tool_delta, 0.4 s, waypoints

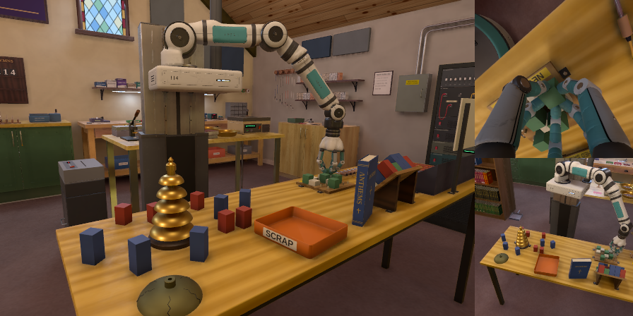R 411 286 1236, -1 100 2, 60 2 -80, 25, tips 0 -24 147, 20 -6 146, 7 17 144, -8 17 144, -22 -7 145. Camera 1055, 0 19 98, 100 -2 0

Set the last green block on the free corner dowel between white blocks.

R497499521500500500485t500528483i466511475m485472477r515473478l533510477
